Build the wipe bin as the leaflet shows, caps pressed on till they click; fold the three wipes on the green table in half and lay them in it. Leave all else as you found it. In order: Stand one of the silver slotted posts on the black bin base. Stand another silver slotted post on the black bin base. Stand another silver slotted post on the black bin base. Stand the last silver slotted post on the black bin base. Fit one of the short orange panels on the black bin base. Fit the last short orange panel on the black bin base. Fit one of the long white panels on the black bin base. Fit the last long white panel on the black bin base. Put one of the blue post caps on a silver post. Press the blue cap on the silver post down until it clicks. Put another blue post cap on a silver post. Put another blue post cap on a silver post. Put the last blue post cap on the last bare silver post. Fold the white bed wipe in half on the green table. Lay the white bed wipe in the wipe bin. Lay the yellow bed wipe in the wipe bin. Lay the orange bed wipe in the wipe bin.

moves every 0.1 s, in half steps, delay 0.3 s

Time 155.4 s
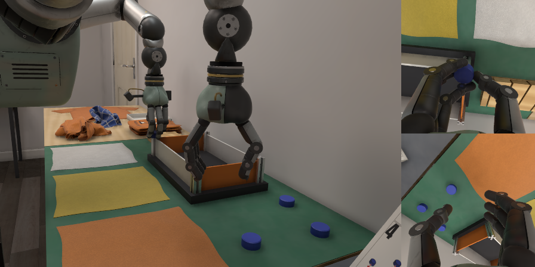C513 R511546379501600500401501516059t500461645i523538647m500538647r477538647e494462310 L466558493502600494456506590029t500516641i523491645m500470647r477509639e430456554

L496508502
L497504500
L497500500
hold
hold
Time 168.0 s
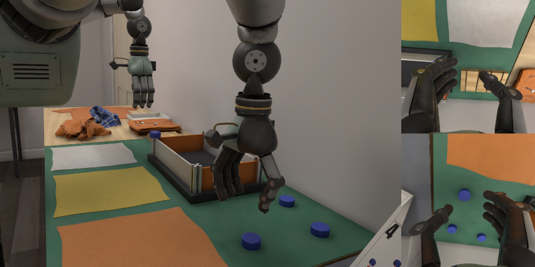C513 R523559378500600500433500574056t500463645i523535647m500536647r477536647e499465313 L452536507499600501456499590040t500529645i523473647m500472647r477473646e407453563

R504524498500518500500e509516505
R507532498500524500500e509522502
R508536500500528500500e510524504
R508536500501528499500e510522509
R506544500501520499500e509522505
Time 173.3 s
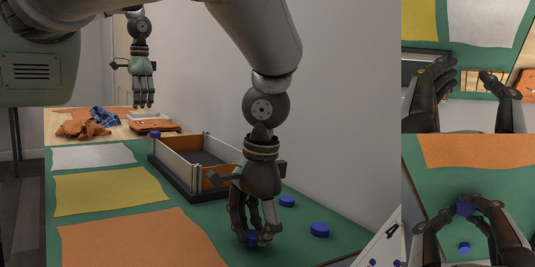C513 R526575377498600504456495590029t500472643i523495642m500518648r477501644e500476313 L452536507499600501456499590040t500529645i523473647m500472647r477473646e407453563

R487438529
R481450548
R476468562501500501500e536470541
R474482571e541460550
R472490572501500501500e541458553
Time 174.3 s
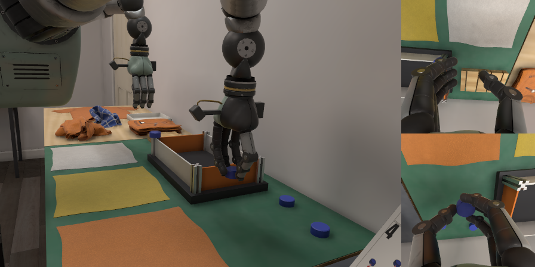C513 R518553401498600505456495590029t500472643i523495642m500518648r477501644e509463326 L452536507499600501456499590040t500529645i523473647m500472647r477473646e407453563

R474502571
R472506567
R478504551
R486502530e510492536
R494500513i500499500m500469485 L497498497
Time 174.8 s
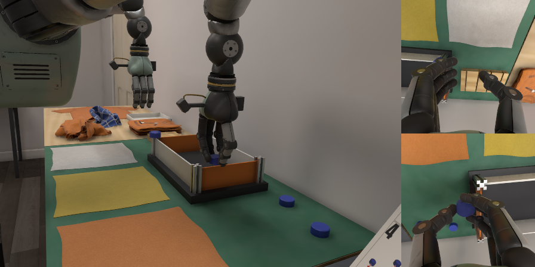C513 R511553420498600506456494590029t500472643i523495642m500518648r477501644e518458345 L452536507499600501456499590040t500529645i523473647m500472647r477473646e407453563

hold
R497498497501500501500
R499498499
R499500499
R496500496
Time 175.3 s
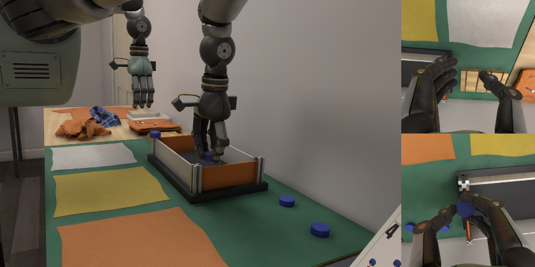C513 R508553426498600506456493590029t500472643i523496642m500518648r477501644e521457354 L451536507499600501456499590040t500529645i523473647m500472647r477473646e407453563

R490500493
R481500491501500501500
R472500486504500504500
R469502483504500504500
R471504484503500503500
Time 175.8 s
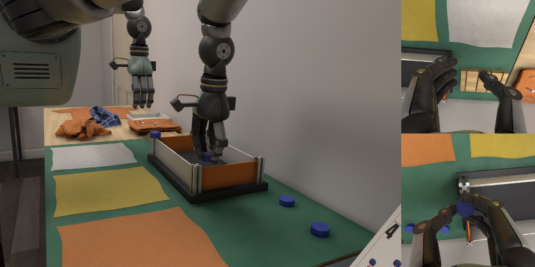C513 R507554425497600507456493590029t500472644i523496642m500518648r477501644e521457353 L451536507499600500456499590040t500529645i523473647m500472647r477473646e407453563

R480506490
R488506495500500503500
Rm500468484
hold
hold
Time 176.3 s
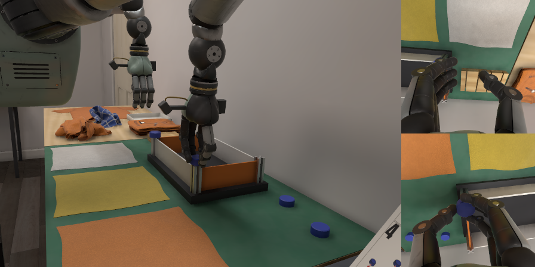C513 R500555422494599509457489589029t500472644i523496642m500518648r477501644e520459348 L451536507499600500456499590040t500529645i523473647m500472647r477473646e407453563

R497500500
R496500502
hold
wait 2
R499500499
R499502499
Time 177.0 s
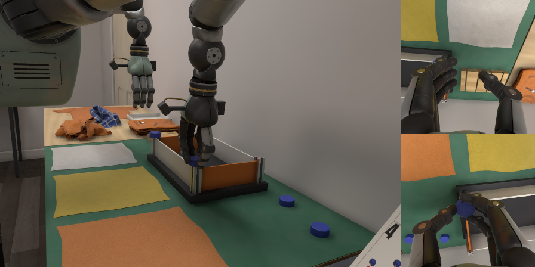C513 R500555422493599509457489589029t500472644i523496642m500518648r477501644e520460348 L451536507499600500456499590040t500529645i523473647m500472647r477473646e407453563

R499504499
R499504499501500499500
hold
hold
hold
R499502499i500500501m500467483r500489494
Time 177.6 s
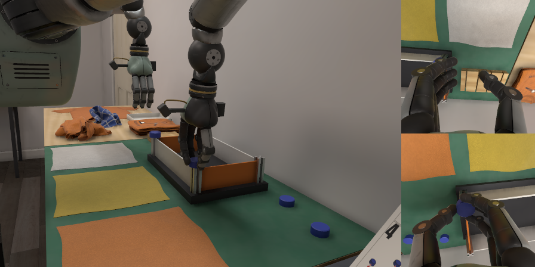C513 R500556422494599510456489589029t500472644i523496642m500518648r477501644e520460348 L451536507499600500456499590040t500529645i523473647m500472647r477473646e407453563

hold
R499502499
hold
hold
R497502500
R497504500
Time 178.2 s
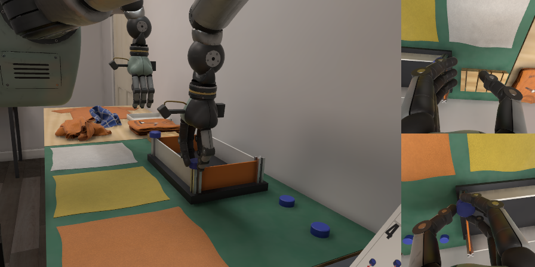C513 R500557422494599510456489589029t500472644i523496643m500518648r477501644e520461348 L451536507499600500456499590040t500529645i523473647m500472647r477473646e407453563

hold
hold
R499506499
hold
hold
R499510499
R499512499
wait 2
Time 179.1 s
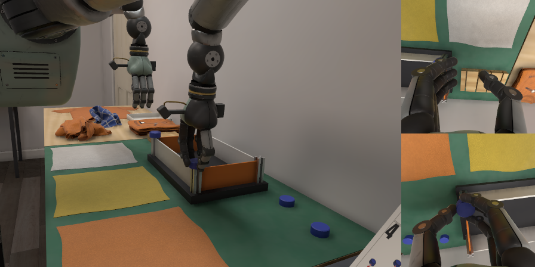C513 R500557422494599510456489589029t500472644i523496643m500518647r477501644e520461348 L451536507499600500456499590040t500529645i523473647m500472647r477473646e407453563

R499514499
R497516497t500527490i500500499m500467482r500490495
Rt500529488i500495496m500476491r500489494
hold
R499514499
hold
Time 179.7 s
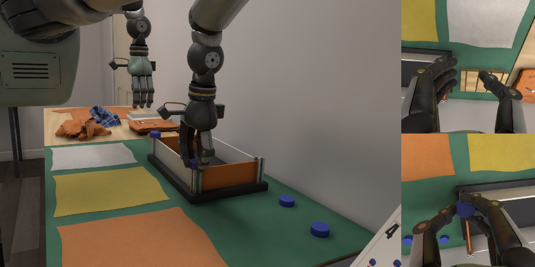C513 R500558422494599510456489589029t500471644i523495642m500518647r477500644e520461349 L451536507499600500456499590040t500529645i523473647m500472647r477473646e407453563

hold
R497510497
R497504497
R497500497
R499496499
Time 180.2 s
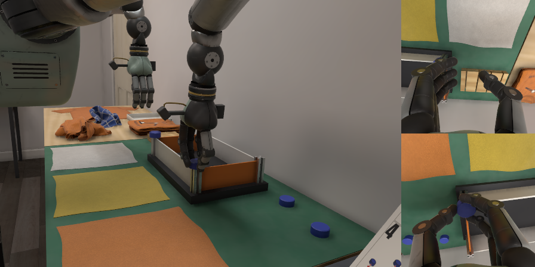C513 R500558422495599510456489589029t500473643i523494641m500519648r477501644e521461349 L451536507499600500456499590040t500529645i523473647m500472647r477473646e407453563

R499492499
R497488497
R498490496
R500496494
hold
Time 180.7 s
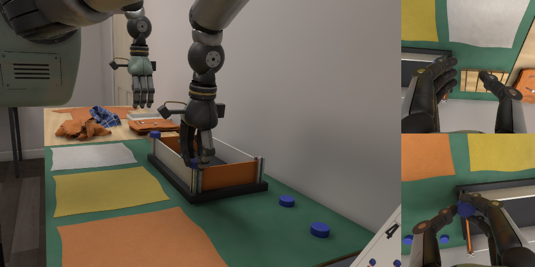C513 R500557422494599510456489589029t500473643i523494641m500520648r477502644e520461348 L451536507499600500456499590040t500529645i523473647m500472647r477473646e407453563

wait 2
R500498497
R500496497
R496496496e499490504
hold
R496498496
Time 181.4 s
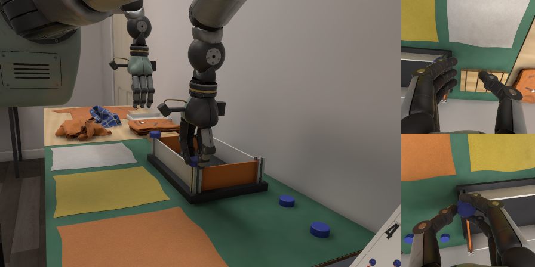C513 R500556422494599510456488589029t500473643i523494641m500520648r477502644e520461347 L451536507499600500456499590040t500529645i523473647m500472647r477473646e407453563

R496498496497500500500
hold
hold
R501500499
R503502500
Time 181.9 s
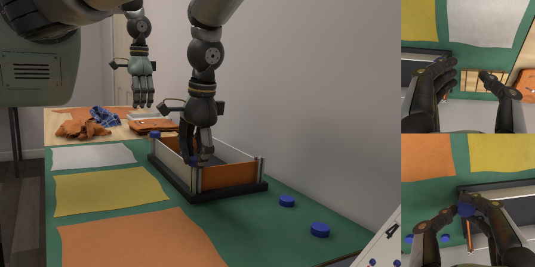C513 R500555421494599510456488589029t500473643i523494641m500520648r477502644e519460347 L451536507499600500456499590040t500529645i523473647m500472647r477473646e407453563

R503504500
R500508497i500498499m500473490r500487493
R500508497
R500508497
hold
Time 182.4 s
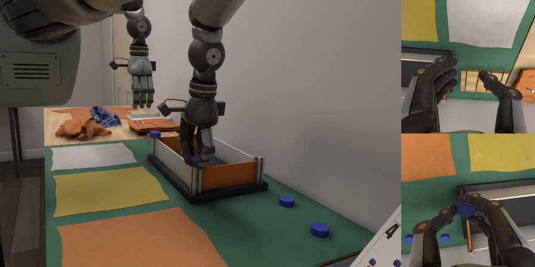C513 R500556422494599510456488589029t500473643i523494641m500520648r477502644e520460347 L451536507499600500456499590040t500529645i523473647m500472647r477473646e407453563

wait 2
Rt500514496i500499500m500486496r500493497
Rt500499500i500499500m500499500r500499500
Ri500501500m500501500r500501500
hold
Rt500500499i500502500m500501500r500501500
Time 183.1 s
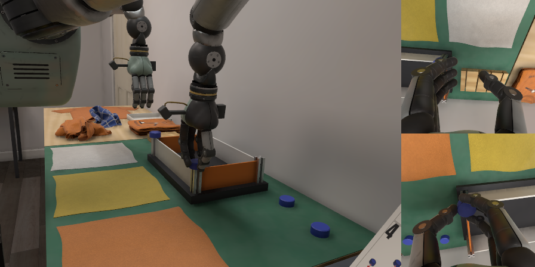C513 R500557422494599510456488589029t500473643i523494641m500520648r477502645e520461348 L451536507499600500456499590040t500529645i523473647m500472647r477473646e407453563

Rt500499500i500502500r500501500
Rt500495500i500507501m500504499r500506500
Rt500489501i500521504m500510498r500516501
Rt500487502i500532505m500513498r500524502
Rt500486502i500539504m500515497r500531501
Rt500491501i500539501m500508499r500531499
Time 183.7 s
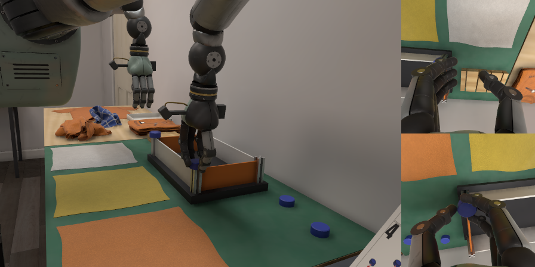C513 R500558422494599509457489589038t500469643i523497641m500525648r477506644e520461348 L451536507499600500456499590040t500529645i523473647m500472647r477473646e407453563

Rt500495500i500517501m500502500r500513500
R497498500t500499500i500502501m500498501r500501501
Rt500501500r500495501
Rt500502500i500495501m500498500
Rt500503500
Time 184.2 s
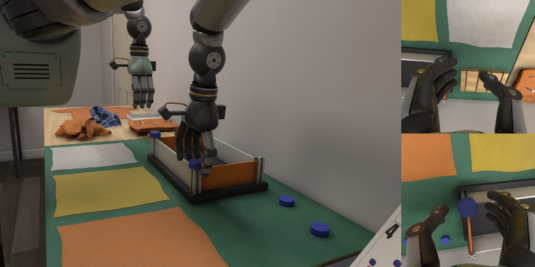C513 R500558422494599509456489589066t500455645i523542646m500538646r477541646e520461348 L451536507499600500456499590040t500529645i523473647m500472647r477473646e407453563

Rt500503500
Rt500503500r500499500
Rt500504500
R499496499
R499486499t500504500
R501472499
R513452498
